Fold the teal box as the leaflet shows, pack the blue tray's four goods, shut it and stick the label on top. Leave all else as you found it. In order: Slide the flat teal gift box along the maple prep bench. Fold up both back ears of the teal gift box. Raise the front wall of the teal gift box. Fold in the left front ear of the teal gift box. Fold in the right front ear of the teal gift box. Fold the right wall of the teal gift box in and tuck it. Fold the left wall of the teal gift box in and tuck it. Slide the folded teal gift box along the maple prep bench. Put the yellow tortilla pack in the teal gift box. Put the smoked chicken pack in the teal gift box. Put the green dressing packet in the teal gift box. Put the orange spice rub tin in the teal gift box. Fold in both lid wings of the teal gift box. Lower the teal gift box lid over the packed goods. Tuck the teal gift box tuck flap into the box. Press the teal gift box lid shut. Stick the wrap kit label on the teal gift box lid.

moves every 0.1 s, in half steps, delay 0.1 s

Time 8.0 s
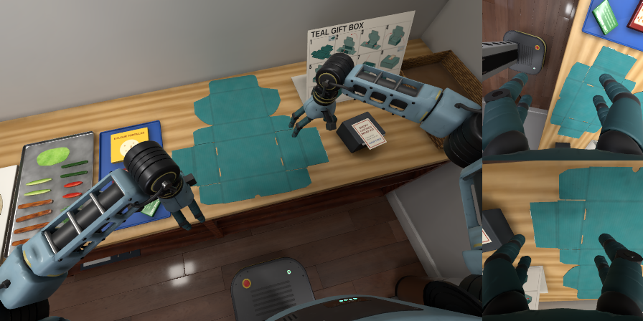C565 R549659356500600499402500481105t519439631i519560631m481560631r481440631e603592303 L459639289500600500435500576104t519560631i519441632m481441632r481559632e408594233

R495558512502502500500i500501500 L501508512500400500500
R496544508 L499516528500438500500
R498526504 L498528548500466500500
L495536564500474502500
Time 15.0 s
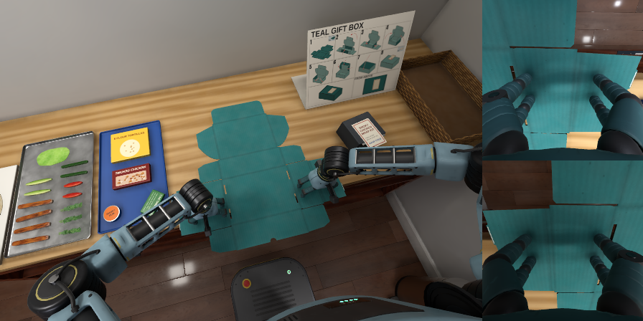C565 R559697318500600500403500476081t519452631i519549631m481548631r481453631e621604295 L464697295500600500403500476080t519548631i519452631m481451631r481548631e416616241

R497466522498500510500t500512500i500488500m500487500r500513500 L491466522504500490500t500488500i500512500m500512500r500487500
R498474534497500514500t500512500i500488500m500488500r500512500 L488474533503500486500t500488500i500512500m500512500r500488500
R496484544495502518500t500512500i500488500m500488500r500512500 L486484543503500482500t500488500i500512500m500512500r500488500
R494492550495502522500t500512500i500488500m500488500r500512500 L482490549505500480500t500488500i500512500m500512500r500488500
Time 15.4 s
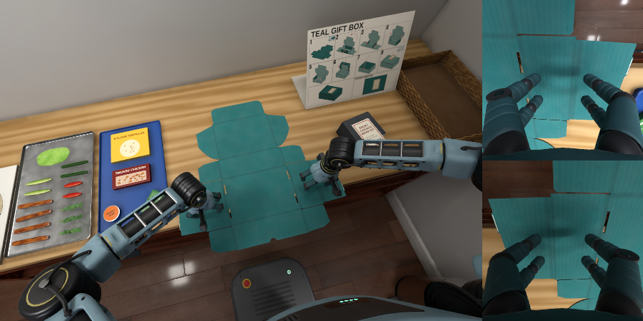C565 R558692324491600497403491476049t519469631i519534631m481532631r481469631e623603294 L462692301509600502403509476047t519531631i519467631m481466631r481532631e415614240

R495494554495502524500t500507500i500488500m500489500r500506500e496502502 L481494555507500478500t500495500i500512500m500512500r500489500
R493494558495500524500t500505500i500495500m500495500r500505500 L479494557507500476500t500495500i500505500m500505500r500495500
R493494560495500524500t500504500i500495500m500496500r500504500 L479496557507500476500t500497500i500505500m500505500r500496500
R493496560495500524500t500506498i500492498m500492498r500509498 L479496559507502476500t500490497i500513496m500513496r500487496
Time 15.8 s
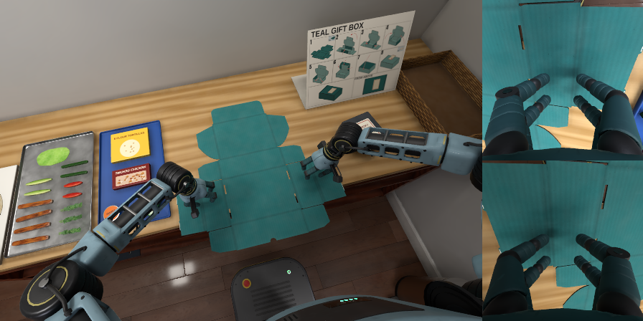C565 R556691333479598494405478477035t519475631i519526631m481525631r481475631e622603294 L459691310521598505405522477034t519525631i519475631m481474631r481525631e416615241

R493496560495500526500t500514495i500479493m500479493r500521493 L479496559507500476500t500499500i500501500m500502500r500499500
R495496558497500524500t500501500i500499500m500499500r500501500 L481496557507500476500t500492498i500512497m500512497r500488497
R495496554497502524500t500497502r500495502 L483496555507500478500t500503501i500496501m500496501r500505501
R496496550497502522500t500493503 L484496549507500478500r500504501
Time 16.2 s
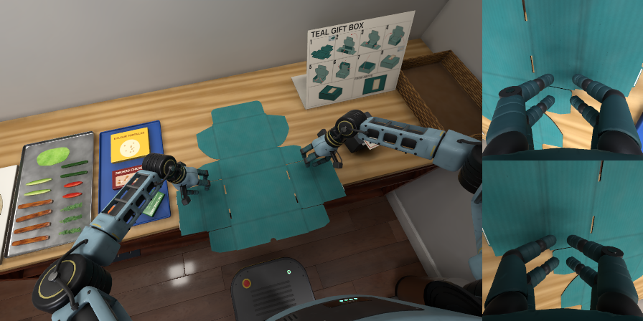C565 R555691344465593491409464478021t519480630i519518630m481517629r481483629e620607295 L456691320535593508409536478019t519519630i519483629m481483630r481517629e419617244

R494498546497502520500 L484496545507500480500i500494502
R494498542497500518500 L484498541505500482500t500502501m500497501
R494502536497500514500r500499500 L488502537505500486500
R493508528499500512500 L493508530504500490500
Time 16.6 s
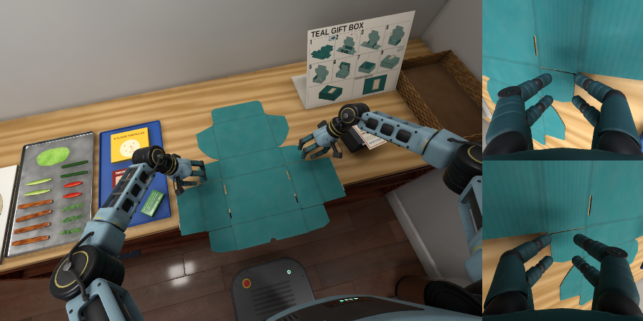C565 R553691352454588489414453480029t519477631i519523631m481522631r481477631e614611297 L453691329546588510414547480030t519523631i519477631m481477631r481523631e424619249

R495516518498502508500 L499516520504500492500
R494518508 L502518510
R494520500500500502500 L504518504
R496514498 L504514500
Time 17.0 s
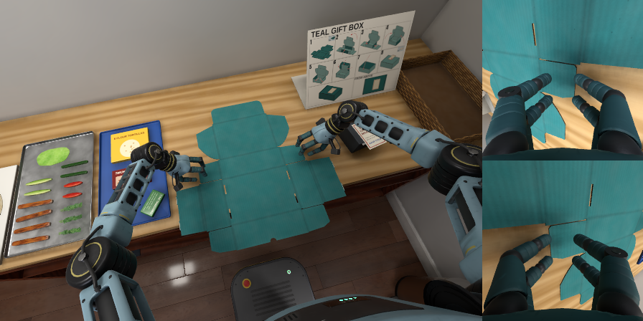C565 R552694354451587488416450481029t519477631i519523631m481522631r481477631e610614297 L454694331549586511416550481030t519523631i519477631m481477631r481523631e427621252

hold
hold
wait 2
R500504496 L502504496
R498510496 L504510498
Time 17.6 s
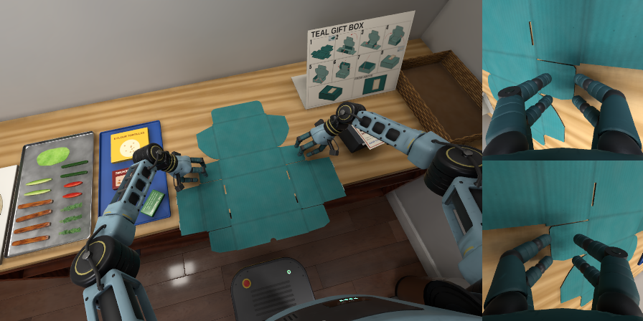C565 R552695354451587488416450480029t519477631i519523631m481522631r481477631e609615297 L454695331549587511416550480030t519523631i519477631m481477631r481523631e428621252

R494512496 L508512500
R490508496 L512508499
R488502495 L512504499
R490500494 L510500500
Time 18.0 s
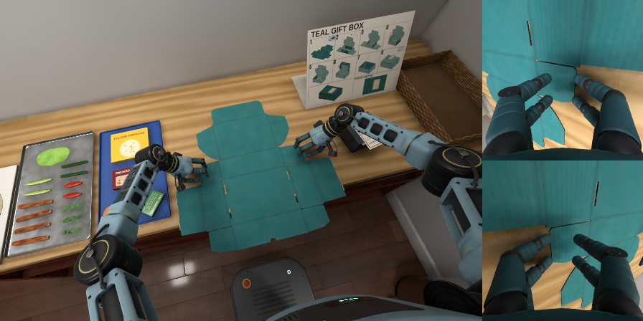C565 R551697354451587488416450480029t519477631i519523631m481522631r481477631e608616297 L455696332549587511416550480030t519523631i519477631m481477631r481523631e429622253

R492496494 L508496500
R492494494 L508494500
R492490494 L510490500
R492486494 L508486500
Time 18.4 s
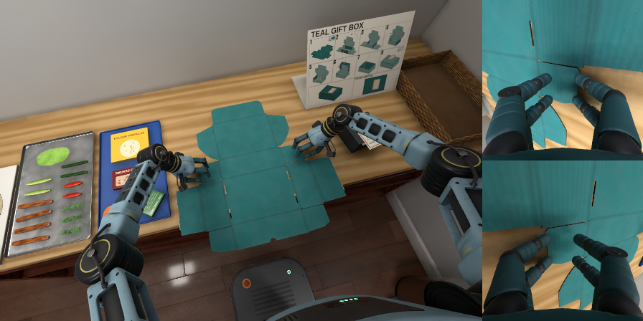C565 R549696353452587488415450480031t519476632i519523631m481522631r481476631e608615298 L456696332548587511415550480031t519524631i519477631m481477631r481524631e429622253

R492480496t500501499r500502500 L508480500
R494476494t500502499 L508476498
R494474494t500504499r500504499 L510474498t500497499r500497500
R492472494500500502500r500505499 L510472500t500496499r500496500
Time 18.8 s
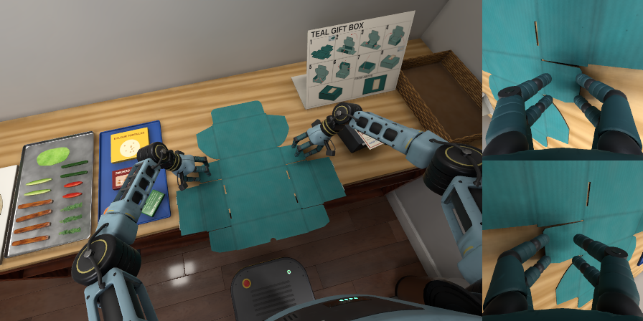C565 R549693353452587489415451480033t519474631i519523631m481522631r481474632e609613298 L457693332548587511415549480033t519526632i519477631m481477631r481526631e428621252

R488470495t500505499 L512468501t500495499
R486468493r500506499 L516466501r500494499
R482466493t500506499 L520464501t500494499
R480466493r500507498 L522468503r500494499
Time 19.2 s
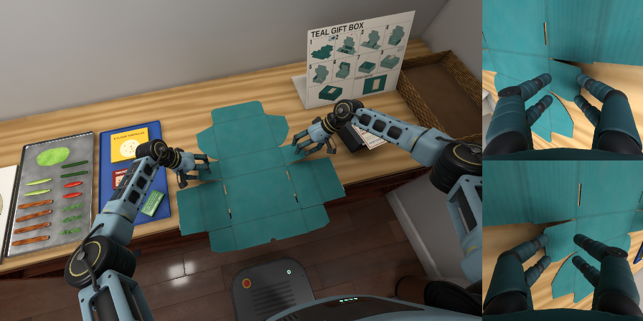C565 R548688353452587489415451480032t519475631i519523631m481522631r481474632e611611298 L458688332548587511415549480032t519526632i519477631m481477631r481526632e426619252

R482476493 L520476501t500493498r500493499
Rt500506499 L514488501
Rr500505499 Lr500494499
hold
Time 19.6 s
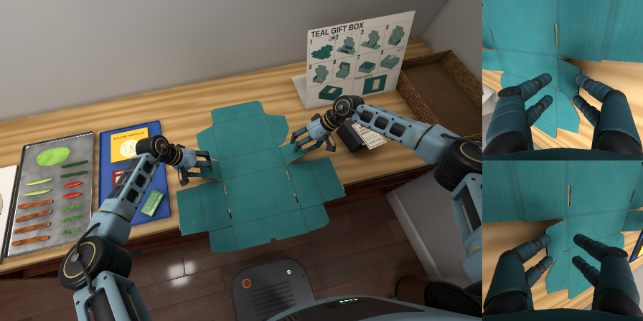C565 R546684353452587489415451480029t519478631i519523631m481522631r481478630e611609298 L460684333548587512415549480029t519522630i519477631m481477631r481523631e426617252

hold
Rt500503500r500503500 Lt500497500
R490498494t500502500r500502500 L512496501
R480486493 L522486503t500498501
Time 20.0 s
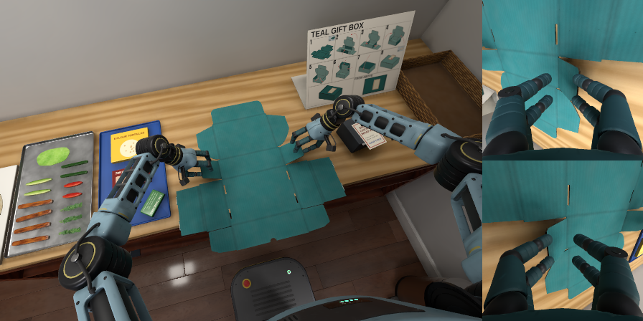C565 R546684353452587489415451480028t519479631i519523631m481522631r481479630e611609298 L460684333548587512415549480028t519521630i519477631m481477631r481522631e426617252

R465476490t500501500 L536474504r500497500
R453470486r500501500 L546470508t500499501
R445472485 L559472511
R437478483r500500501 L565476513t500501501r500499500
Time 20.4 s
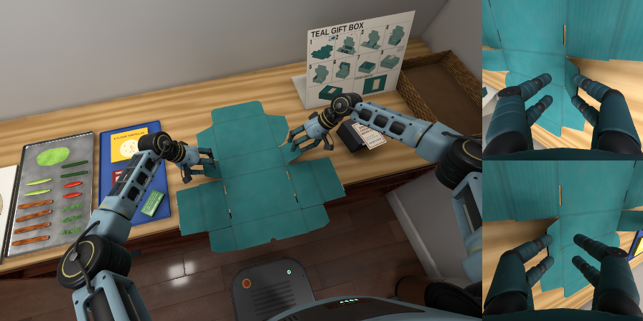C565 R541679351452587489415451480028t519479630i519523631m481522631r481479630e610607299 L464679334548587511415549480027t518520631i519477631m481477631r481521631e426616254

R431486481t499499501r500499501 L571486513
R429494481 L573494515t500504501r500502500
R431508481t500496501r500496501 L571508513t500505501
R437522483r500495501 L565522513t500506501r500504501
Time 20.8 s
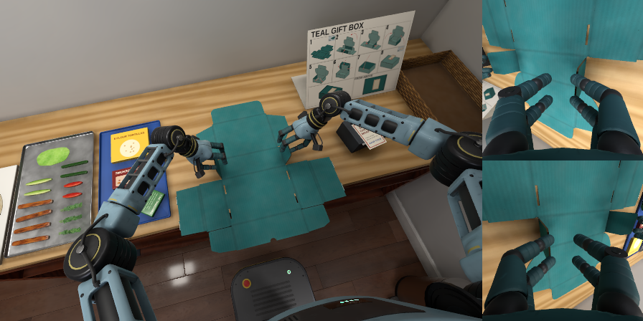C565 R530676349452587489415450480025t518481630i519523631m481522631r481481630e605606301 L476676336548587511415549480025t518518631i519477631m481477631r481519630e430616258

R445538487t500494502r500494502 L555538509t500507501r500504501
R455552488t500493502r500493502 L544552508t500508502r500506502
R465562490t500491503r500491503 L534562506t500510502r500508502
R476566493t500487503r500487503 L526566505t501514503r500511503
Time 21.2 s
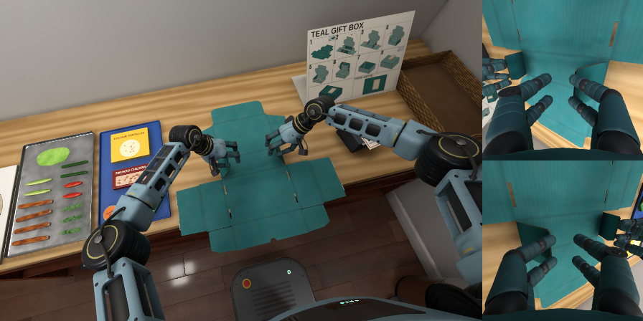C565 R520681346451586489416450480021t518486629i519523631m481522631r481486629e598610302 L485681338549586512416550481021t518514629i519477631m481477631r481515629e437618261

R482562495r500486503 L520560505
R486544495t500499499r500492501 L516544501t500501500
R494532492t500503499 L510534496t500497499r500501500
R500526494t500504499r500497500 L504524494t499495499r500498499
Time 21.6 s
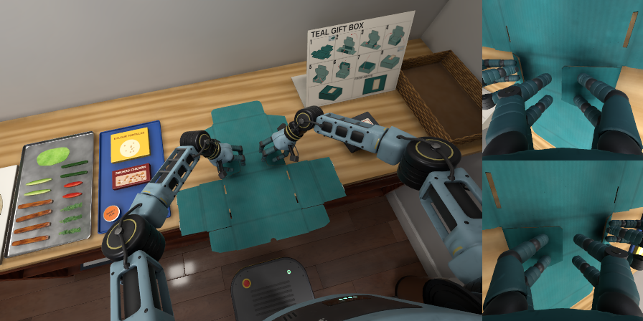C565 R517692346451587488416450480032t518474631i519523631m481522631r481472632e593615301 L488692340549587511416550480033t519526632i519477631m481477631r481526632e441622262

R502508496r500499500 L500508496r500497499
R506486500r500500499 L494486498
R512464499r500501500 L490464496r500498500
R520448501r500502499 L482448493
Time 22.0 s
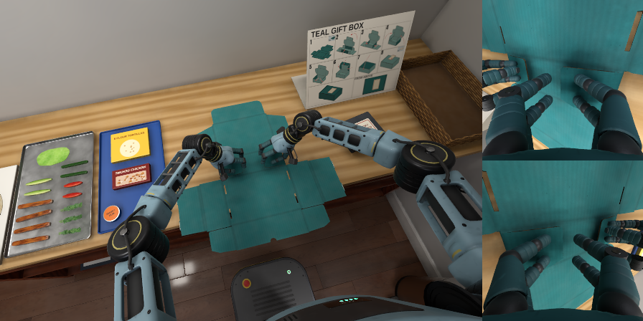C565 R517692346451587489416450480030t518477631i519523631m481522631r481472632e594614301 L488692339549587511416550480030t518523631i519477631m481477631r481523631e440622262

R530442503r500502500 L471442489r500499500
R544444506r500503499 L457444486r500501500
R557452511r500503500 L443452485r500501500
R569466515 L431464481
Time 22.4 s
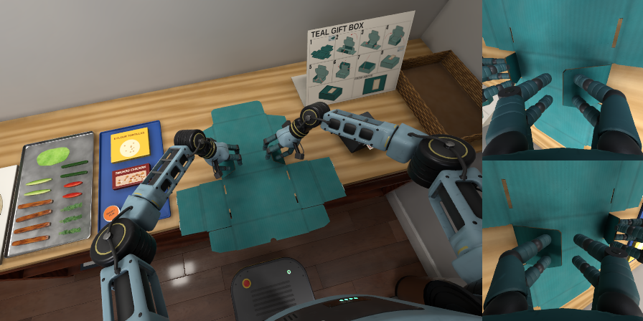C565 R523683347451587489416450480030t518477631i519523631m481522631r481474631e602609301 L483683338548587512415550480030t518523631i519477631m481477631r481523631e433618259

R561478511r500502500 L439478483
R540490506 L461490488
L484496493
hold
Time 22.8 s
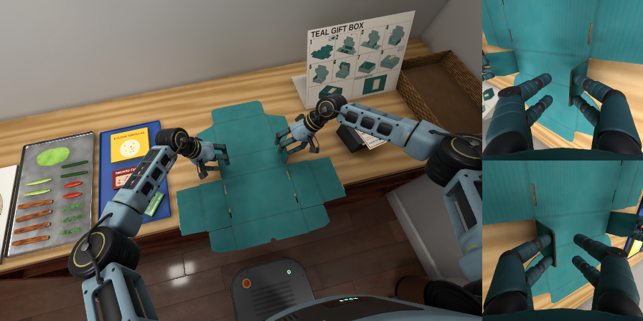C565 R532679349451587489416450480030t518477631i519523631m481522631r481476631e607608300 L474679336549587512416550481030t518523631i519477631m481477631r481523631e429617256

hold
hold
R500488496t500494500i500506500m500507500r500494500 L500480490t500506500i500494500m500494500r500506500
R500478496t500482500i500518500m500519500r500482500 L501462482500502502500t500513500i500488500m500487500r500512500
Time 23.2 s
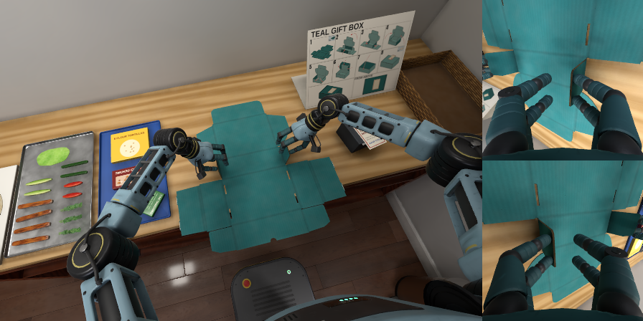C565 R532679349451587489416450480035t518474631i519525631m481525631r481474631e607608300 L473678335549587512416550481034t518525631i519475631m481475631r481525631e428616256

R500468496t500471500i500529500m500530500r500471500 L505452470504510506500i500488500m500488500
R498464492500500498500t500470500i500534500m500534500r500466500 L510456457507518512500
R495460486502500494500t500479499 L518474451509526518500r500504500e477476487
R493460480502500490500t500487499r500485499 L522492447511532522500
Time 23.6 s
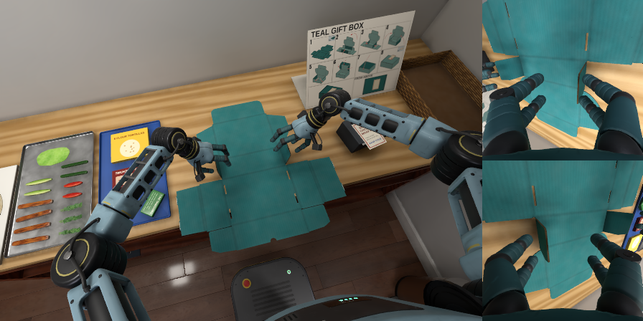C565 R532673348453588489415452480100t518442631i519558632m481558632r481442632e609605300 L475672329543590510411544491054t518535631i519465631m481465631r481535631e423613252

R487464471503500486500 L526504447511536526500
R482474463503500484500e490466510 L527508445513538525500
R478486455505500480500 L529508445513538525500
R476492451505500478500 L529510445513540525500
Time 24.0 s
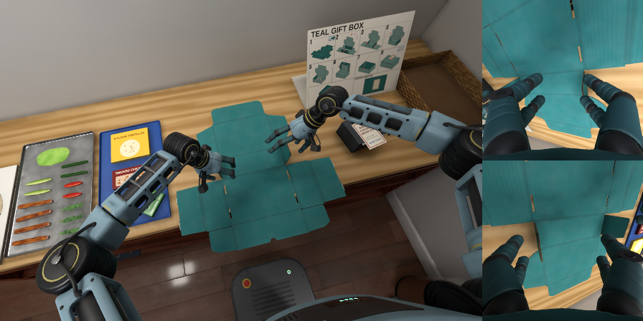C565 R529669342462592491410461479107t518438631i519561631m481561631r481438631e609599301 L479673320531595510406530515055t518536631i519465631m481465631r481535631e421611251

R476496449507500476500 L529510445511540526500
R476498449505500474500 L527510445511538526500
R476498449505500474500 L527508443513538525500
R476498449505500474500 L527508443513538525500
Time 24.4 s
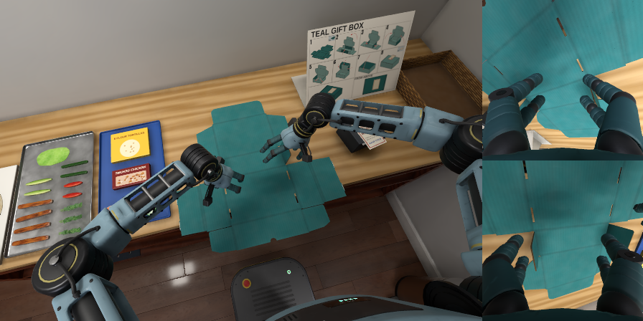C565 R525669335474596494406474479108t518438631i519561631m481561631r481438631e604595303 L483675312520597511408515535055t518536631i519465631m481465631r481535631e420610250

R474498447507498476500 L527510443513538525500
R474498447507498476500 L529510443513538525500
R476504447505500476500 L529510445513538525500
R476512449505500476500 L529510445513538525500e515496517
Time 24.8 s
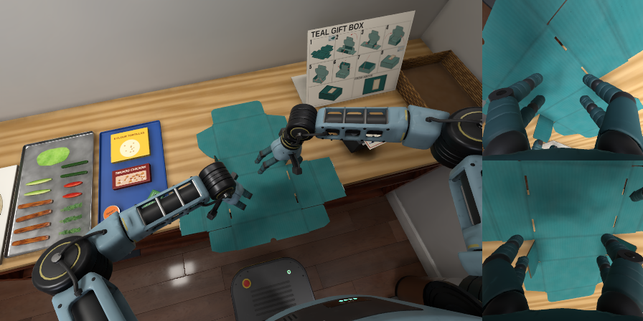C565 R521669327489599498403488477108t518438631i519561631m481561631r481438631e597591305 L488677303508598516417498555055t518536631i519465631m481465631r481535631e421610251

R480530457505500480500 L529510445511538528500
R484548467503500484500 L527510443513538527500
R491562478502500490500 L527510443513538525500
R497568488 L529510443513538525500
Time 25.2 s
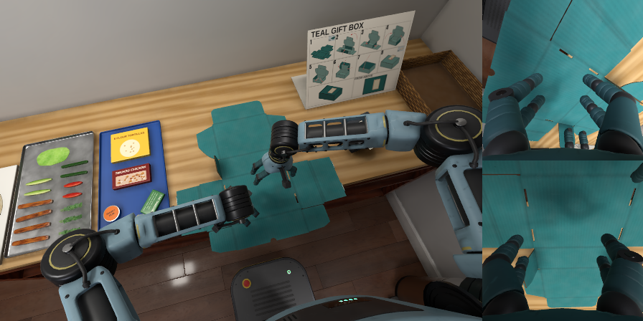C565 R518676321499600500403499477108t518438631i519561631m481561631r481438631e588593305 L492678293497597523433481572055t518536631i519465631m481465631r481535631e424610254

R500568494 L529510443511538526500
R502566498 L529510443511538528500
R502560498 L529512443513538527500
R502552498 L529512443513538525500
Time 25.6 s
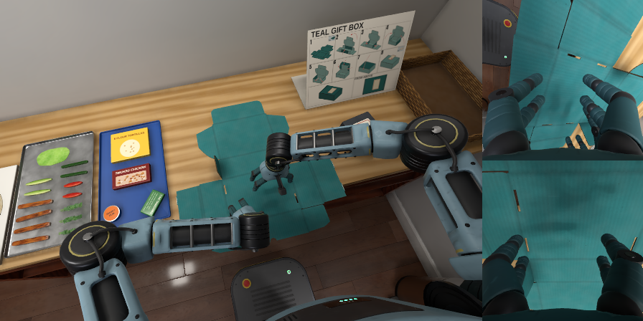C565 R518687320500600499403500477108t518438631i519561631m481561631r481438631e585599305 L496680284488594532454467582055t518536631i519465631m481465631r481535631e429612259

R502546498 L527512443513538525500e550510534
R500542498 L527516443513536525500
R500536498 L523540445511530522500
R502532498 L520568451507520514500
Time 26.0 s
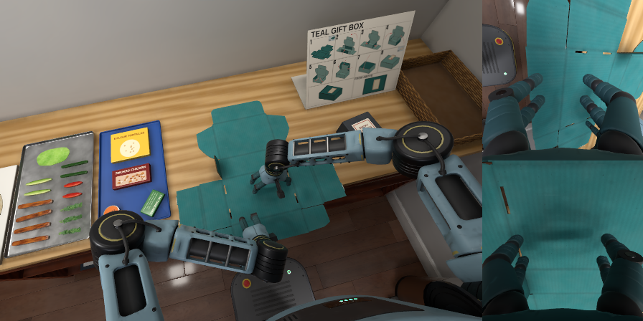C565 R518696320500600500403500477108t518438631i519561631m481561631r481438631e584604304 L501685274482589543480454587055t518536631i519465631m481465631r481535631e438615264

R502526498 L512584465502510508500
R500522498 L507584478
R500518498 L502570490500502500500
R500516498 L500552496
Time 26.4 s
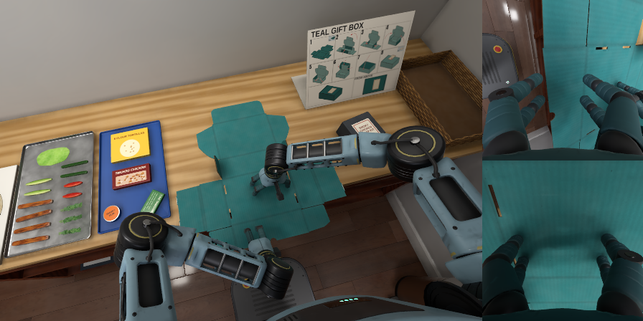C565 R518699320500600500403500477108t518438631i519562631m481562631r481438631e583606304 L502697271481588544484453587055t518536631i519465631m481465631r481535631e443623263

L500530500
R502512498
Ri500501500m500501500r500501500 L500504502
Rt501501501
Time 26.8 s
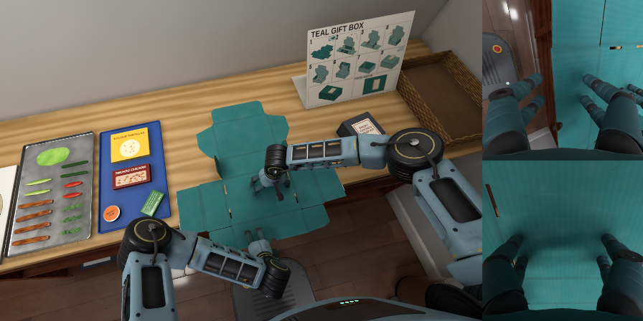C565 R518699320500600500403500477108t518437631i519562631m481562631r481437631e582606303 L503701271482588544484453587055t518536631i519465631m481465631r481535631e444624262

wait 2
Rr500501500
Rt500502500
L500500502
Rr500501501
hold
Rt500502501
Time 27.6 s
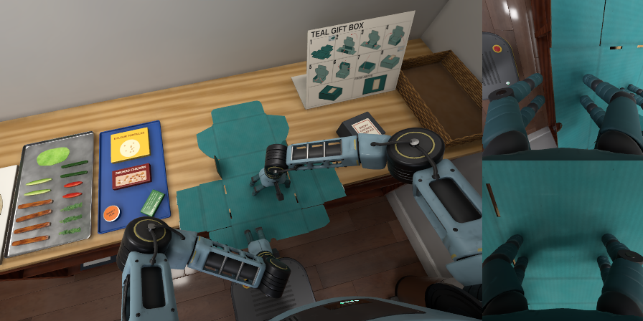C565 R518699320500600500403500477108t519438631i519562631m481562631r481438631e582606303 L502701271482588544484453587055t518536631i519465631m481465631r481535631e444624262

hold
Rr500502501
hold
L498498508
L495496524
L493490530
L495482524e494480508
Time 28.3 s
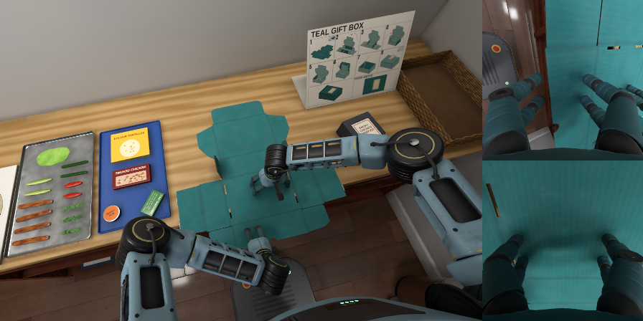C565 R518699320500600500403500477108t519438631i519562631m481562631r481438631e582606303 L502701274482588544484453587055t518536631i519465631m481465631r481535631e443623263

L497474512e494478508
L498466508
L496460510
L497454516i500503499
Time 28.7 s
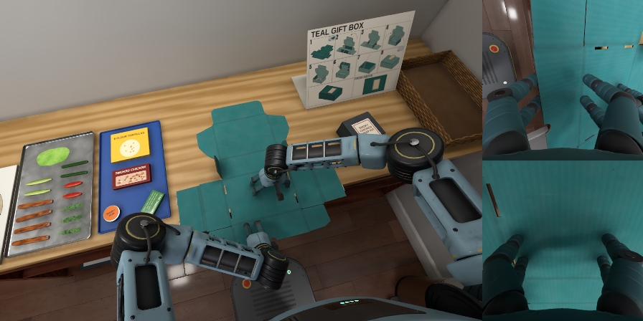C565 R518699320500600500403500477108t519438631i519562631m481562631r481438631e582606303 L501696276482588544484453587058t518536631i519461632m481463631r481535631e442619264

L495450522498500500500
Rt500502501i500499500 L493448530494500500500i500506499m500502500
L492450538490498498500m500503500
L490454547486498497500i500508500m500504500
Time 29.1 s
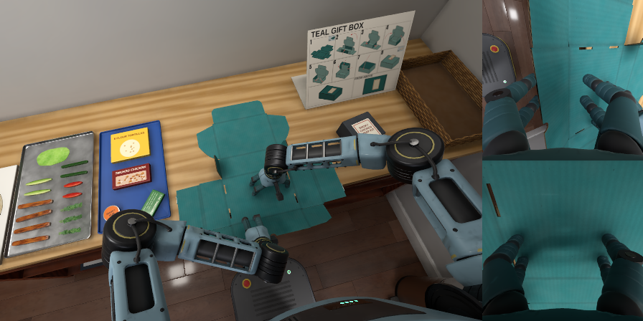C565 R518699321500600500403500477108t519438631i519562631m481562631r481438631e582606303 L500688280482589542484456588059t518536631i519460631m481462631r481535631e438614264

L488460553484498497500
L489466559484498497500i500509500m500504500
L487474563484498497500m500505499
L485482567484498497500i500509499
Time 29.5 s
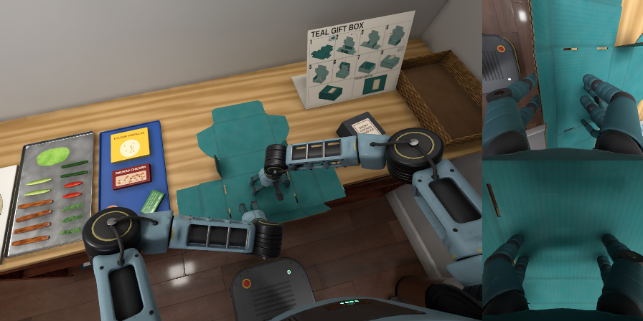C565 R518699321500600500403500478108t519438631i519562631m481562631r481438631e582606303 L498682289484593533482465592057t518536631i519463631m481463631r481535631e435608264

Rr500502500 L485494569484498495500e494478502
L485504569486500495500i500508499m500504500
Rm500499500 L485514565486500497500m500504500
Rt501502501i500499501 L487520559486500497500
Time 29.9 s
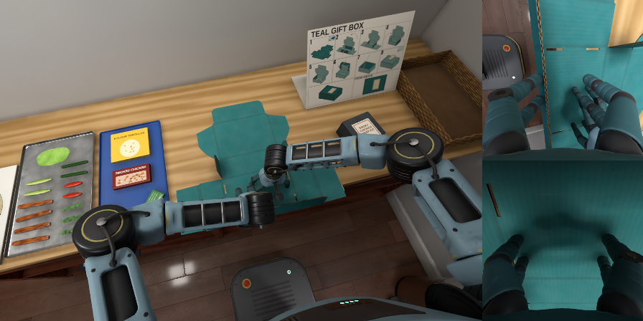C565 R518699321500600500403500478108t519438631i519562631m481562631r481438631e582606303 L496682299486596523480474595053t518536631i519466631m481465631r481535631e434606265

L488524549i500505500
Rr500502501 L492522536494498498500i500504500
Rm500500501 L497510512500500500500i500503500
L505490480506500502500i500502500
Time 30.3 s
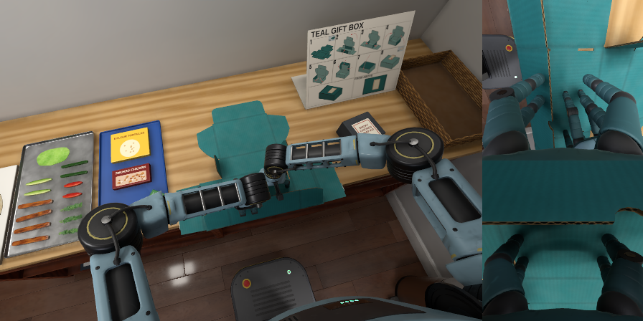C565 R518699321500600500403500477108t519438631i519562631m481562631r481438631e582606303 L494685306487597518479479596052t518536631i519468631m481464631r481535631e436607265

L511478443514502503500m500504500
L514474413518502503500i500501500
Rt500502500 L491478402i500499500
Rm500499500 L450482408500500494500m500501500e429482447
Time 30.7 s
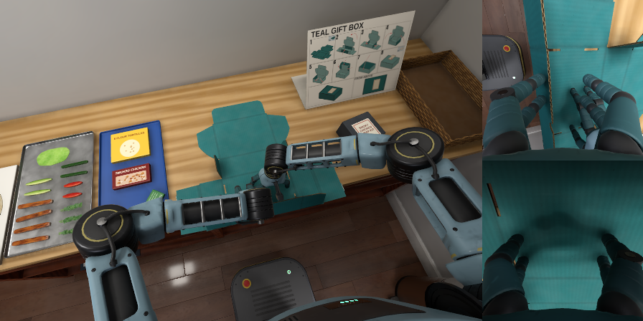C565 R518699321500600500403500477108t519438631i519562631m481562631r481438631e582606303 L496681294486595527481471594051t518536631i519468631m481467631r481535631e433606263

L412484420487498489500i500498500m500498500
L391486433479498485500i500498500m500497500
L393486443477498487500i500498500
L404488452477498489500i500498500
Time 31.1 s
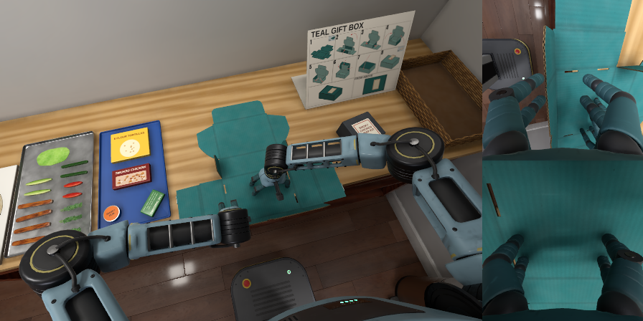C565 R518699321500600500403500477108t519438631i519562631m481562631r481438631e583606303 L480679282492598519479480596053t518536631i519466631m481465631r481535631e416601247

Rr500502501 L424490462482500491500
L441494471486500493500
L461496480490500494500
L479498489
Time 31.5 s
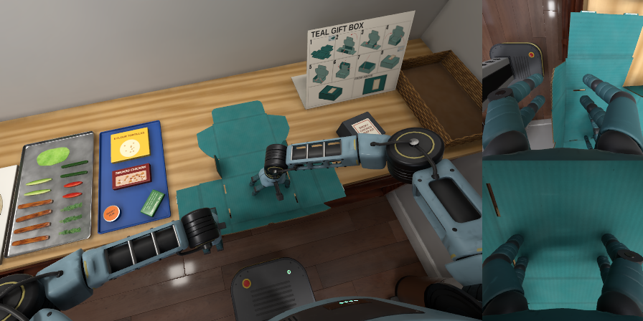C565 R518699321500600500403500477108t519438631i519562631m481562631r481438631e583606303 L469677276498600510478490597054t518536631i519465631m481465631r481535631e409598233

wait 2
Rt499502501
hold
Lt500506500i500494500m500494500r500506500
L502508498506500502500t500510500i500489500m500490500r500510500
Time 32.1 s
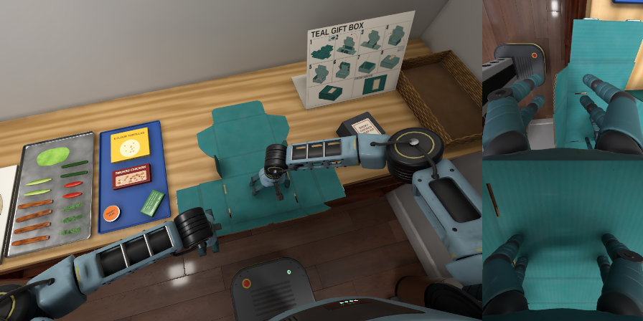C565 R518699321500600500403500477108t518438631i519562631m481562631r481438631e583606303 L468677276498600508477491597054t518536631i519465631m481465631r481535631e408598232

L502518496510500504500r500510500
Rt500502501 L502528494516500503500
L502536494518500505500i500497500m500497500e500512498
Rr500503501 L502546500520502503500
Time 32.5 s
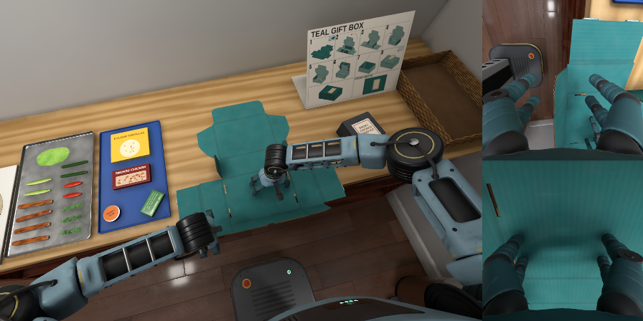C565 R518699321500600500403500478108t518438631i519562631m481562631r481438631e582606303 L468680275496599514478485596074t518545631i519455631m481456631r481545631e408600231

Ri500499500 L500556508516502503500
L499556516512502501500
L497550520506500502500
Rt500503501 L487526527
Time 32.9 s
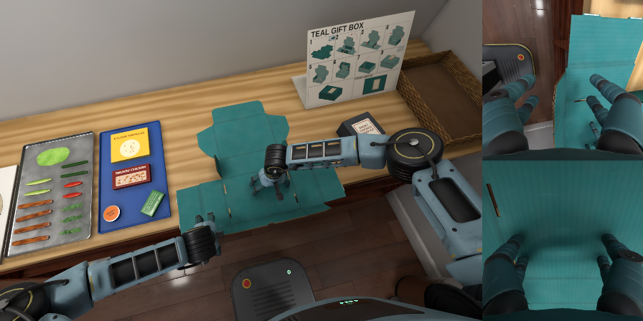C565 R518699321500600500403500478108t518438631i519562631m481562631r481438631e582606303 L467690278495597524479476595075t518545631i519455631m481455631r481545631e409604233

L479502531
L476482537
L478474541
L486470551
